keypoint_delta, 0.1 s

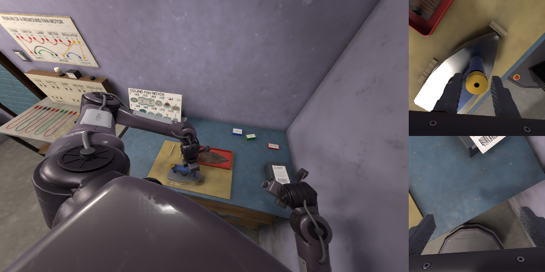R 306 602 170, 20 94 28, 81 0 -59, 110. L -63 698 328, 0 100 0, 36 0 -93, 36. Head 36 51. Camera 839, 0 78 63, 100 0 0

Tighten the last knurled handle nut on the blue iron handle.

R500500500 L500500500523500517477499484 E500500
